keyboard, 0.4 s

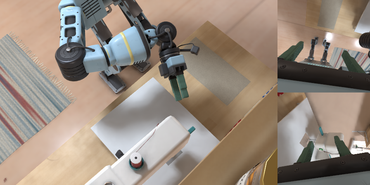R 117 1001 456, 25 33 -91, 21 -94 -28, 59. L 171 852 807, 0 100 0, -72 0 -69, 110. Camera 2017, -2 91 42, 100 2 0

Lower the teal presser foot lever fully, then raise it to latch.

esc
